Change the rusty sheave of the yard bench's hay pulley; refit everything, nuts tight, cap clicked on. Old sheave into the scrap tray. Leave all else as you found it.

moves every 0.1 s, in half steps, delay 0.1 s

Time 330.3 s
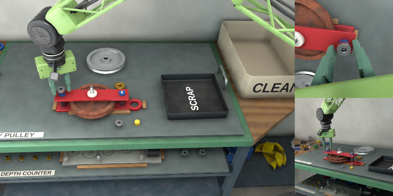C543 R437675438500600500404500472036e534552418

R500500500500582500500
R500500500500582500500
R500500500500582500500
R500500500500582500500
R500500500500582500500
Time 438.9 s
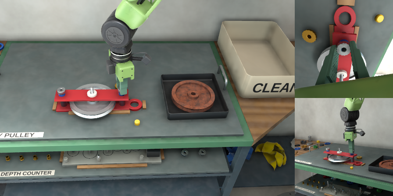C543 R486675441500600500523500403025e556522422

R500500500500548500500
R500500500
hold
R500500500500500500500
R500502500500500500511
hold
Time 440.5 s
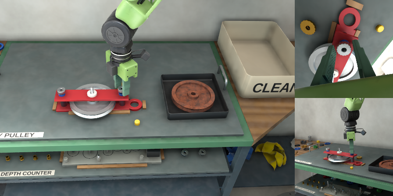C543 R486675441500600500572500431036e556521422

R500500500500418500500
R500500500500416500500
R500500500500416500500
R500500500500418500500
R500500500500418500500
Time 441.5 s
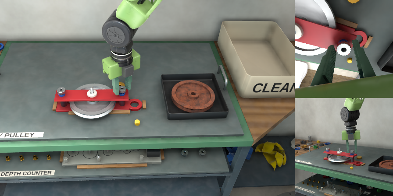C543 R487675441500600500571500570036e556521422

R500500500500416500500
R500500500500418500500
R500500500500418500500
R500500500500416500500
R500500500500416500500
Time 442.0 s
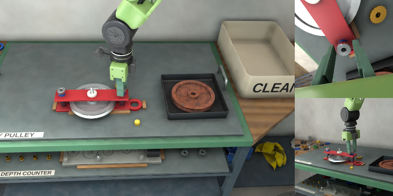C543 R487675441500600500501500600036e556521422

R500500500500416500500
R500500500500416500500
R500500500500418500500
R500500500500418500500
R500500500500416500500
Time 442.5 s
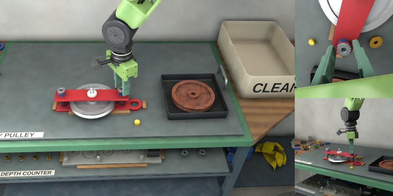C543 R486675441500600500430500572036e556521422

R500500500500416500500
R500500500500418500500
R500500500500418500500
R500500500500418500500
R500500500500420500500
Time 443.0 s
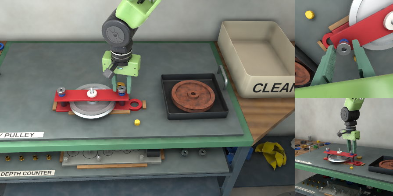C543 R486675441500600500400500502036e556522422

R500500500500418500500
R500500500500416500500
R500500500500418500500
R500500500501418502500
R500502500500430500500
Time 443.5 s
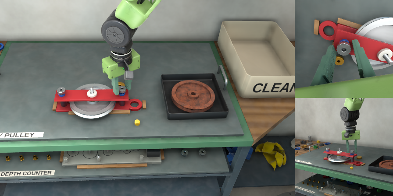C543 R486675441500600500427500432036e556521422

R500500500500462500500
R500500500500488500500
hold
R500500500500500500464
hold
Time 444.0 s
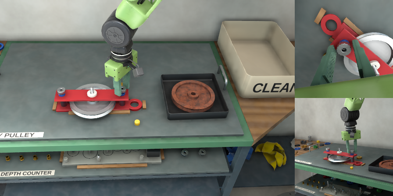C543 R486675441500600500447500415036e556522422

hold
hold
hold
hold
R500500500500514500500
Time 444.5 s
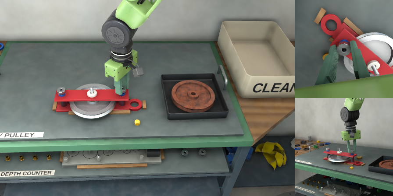C543 R486675441500600500447500415026e556522422

R500500500500546500500
R500500500500572500500
R500500500500582500500
R500500500500584500500
R500500500500584500500
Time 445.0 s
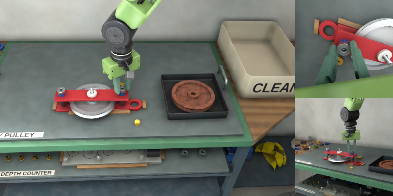C543 R486675441500600500411500455026e556522422

R500500500500582500500
R500500500500580500500
R500500500500580500500
R500500500500582500500
R500500500500584500500
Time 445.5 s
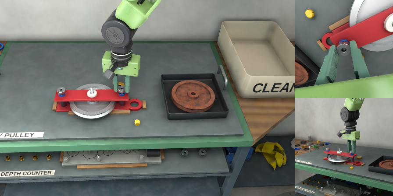C543 R486675441500600500404500529026e556522422

R500500500500584500500
R500500500500584500500
R500500500500584500500
R500500500500582500500
R500500500500582500500
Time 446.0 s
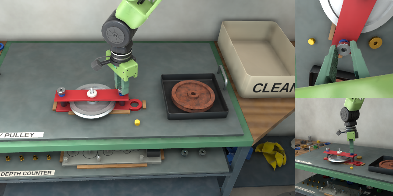C543 R486675441500600500453500588026e556522422

R500500500500584500500
R500500500500584500500
R500500500500584500500
R500500500500584500500
R500500500500582500500
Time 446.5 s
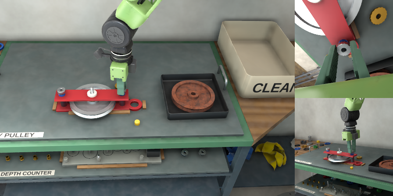C543 R486675441500600500529500596026e556522422

R500500500500582500500
R500500500500584500500
R500500500500584500500
R500500500500582500500
R500500500500582500500
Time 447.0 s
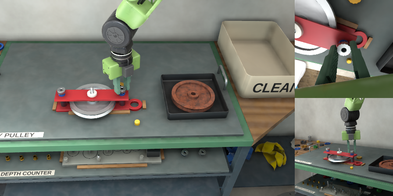C543 R486675441500600500588500548026e556522422

R500500500500582500500
R500500500500582500500
R500500500500582500500
R500500500500582500500
R500500500500584500500
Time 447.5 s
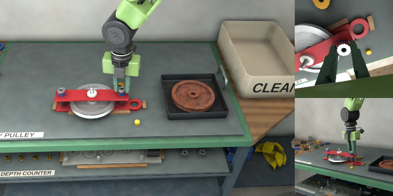C543 R486675442500600500596500473026e556522422

R500500500500584500500
R500500500500584500500
R500500500500584500500
R500500500500582500500
R500500500500582500500
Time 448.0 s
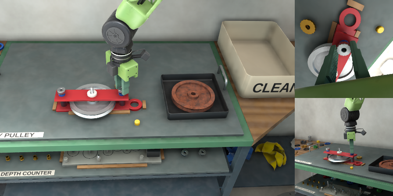C543 R486675441500600500549500413026e556522422

R500500500500582500500
R500500500500560500500
R500500500500526500500
hold
hold
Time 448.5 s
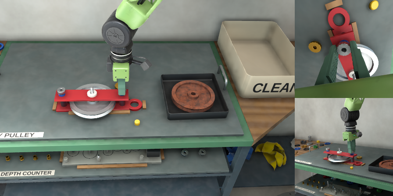C543 R486675441500600500501500400026e556522422

R500500500500500500510
hold
hold
hold
R500500500500490500500
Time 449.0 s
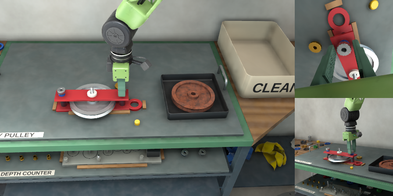C543 R486675441500600500501500400037e556522422

R500500500500458500500
R500500500500430500500
R500500500500418500500
R500500500500416500500
R500500500500416500500
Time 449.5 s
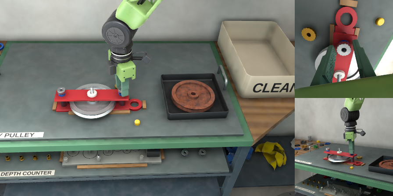C543 R486675441500600500557500418037e556522422

R500500500500416500500
R500500500500418500500
R500500500500418500500
R500500500500416500500
R500500500500416500500
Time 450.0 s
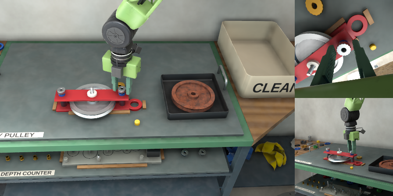C543 R486675441500600500598500483037e556522422

R500500500499418498500
R500500500499420498500
R500500500500420500500
R500500500500418500500
R500500500500416500500
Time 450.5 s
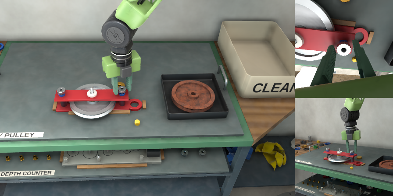C543 R487675441500600500583500556037e556522422

R500500500500416500500
R500500500500418500500
R500500500500418500500
R500502500500416500500
R500500500500416500500
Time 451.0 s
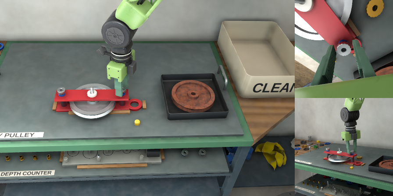C543 R487675441500600500519500598037e556522422

R500500500500416500500
R500500500500418500500
R500500500500418500500
R500500500500416500500
R500500500500416500500
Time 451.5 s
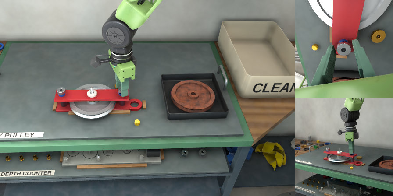C543 R486675441500600500445500583037e556522422

R500500500500416500500
R500500500500418500500
R500500500500418500500
R500500500500418500500
R500500500500418500500
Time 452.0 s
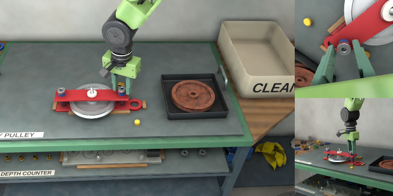C543 R486675441500600500402500521037e556522422

R500500500500418500500
R500500500500418500500
R500500500500418500500
R500500500500418500500
R500500500500416500500
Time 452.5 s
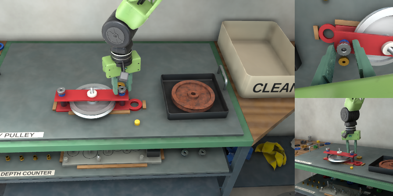C543 R486675441500600500416500446037e556522422

R500500500500416500500
R500500500500438500500
hold
R500500500500494500500
R500500500500500500464
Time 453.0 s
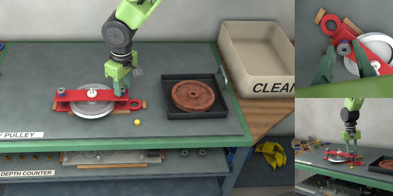C543 R486675441500600500446500416037e556522422

hold
R500500500
hold
hold
R500500500500522500500
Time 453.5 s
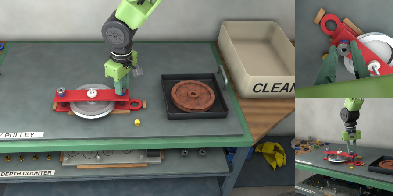C543 R486675441500600500446500416027e556522422

R500500500500556500500
R500500500500576500500
R500500500500582500500
R500500500500584500500
R500500500500584500500
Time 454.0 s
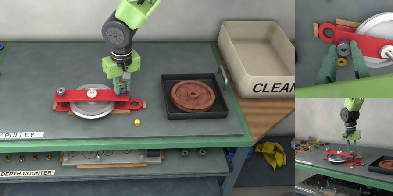C543 R486675441500600500406500466027e556522422

R500500500500582500500
R500500500500580500500
R500500500500580500500
R500500500500582500500
R500500500500584500500
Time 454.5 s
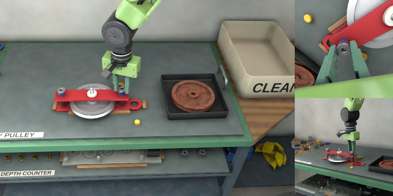C543 R486675441500600500409500541027e556522422

R500500500500584500500
R500500500500584500500
R500500500500584500500
R500500500500582500500
R500500500500582500500
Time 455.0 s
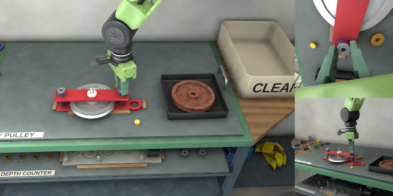C543 R486676441500600500464500593027e556522422

R500500500500584500500
R500500500500584500500
R500500500500584500500
R500500500500584500500
R500500500500584500500
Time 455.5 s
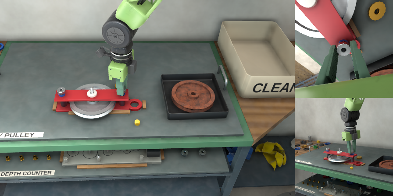C543 R486676441500600500541500591027e556522422

R500500500500582500500
R500500500500582500500
R500500500500584500500
R500500500500582500500
R500500500500580500500
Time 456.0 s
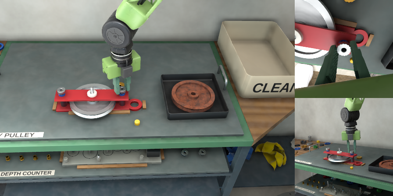C543 R486676441500600500593500537027e556522422

R500500500500582500500
R500500500500584500500
R500500500500582500500
R500500500500582500500
R500500500500584500500
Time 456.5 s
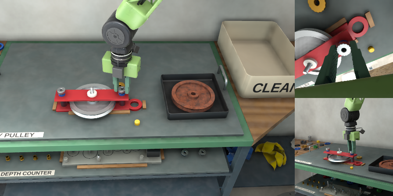C543 R486676441500600500592500461027e556522422

R500500500500584500500
R500500500500584500500
R500500500500584500500
R500500500500584500500
R500500500500582500500
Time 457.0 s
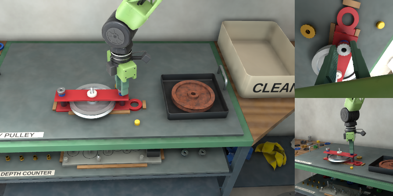C543 R486676441500600500538500407027e556522422

R500500500500576500500
R500500500500548500500
R500500500500518500500
hold
hold
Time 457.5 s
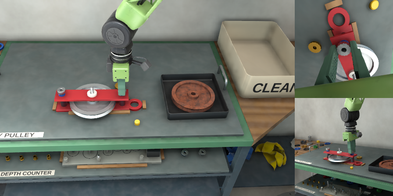C543 R486676441500600500502500400027e556522422

R500500500500500500510
R500500500500500500509
hold
hold
R500500500500494500500
R500500500500466500500
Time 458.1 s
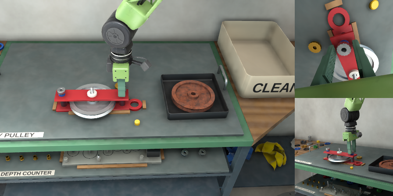C543 R486676441500600500502500400036e556522422

R500500500500434500500
R500500500500420500500
R500500500500416500500
R500500500500416500500
R500500500500416500500
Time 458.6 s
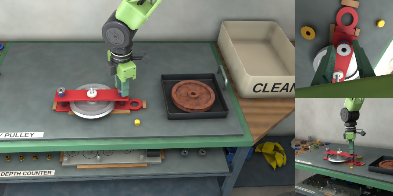C543 R486676441500600500561500421036e556522422

R500500500500418500500
R500500500500418500500
R500500500500416500500
R500500500500416500500
R500500500500418500500
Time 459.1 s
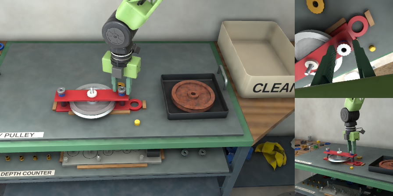C543 R486676441500600500599500487036e556522422

R500500500500420500500
R500500500500420500500
R500500500500418500500
R500500500500416500500
R500500500500416500500
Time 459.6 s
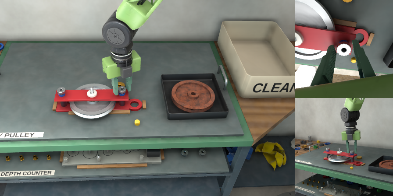C543 R486676441500600500580500560036e556522422

R500500500500418500500
R500500500500418500500
R500500500500416500500
R500500500502416499500
R500500500502416499500
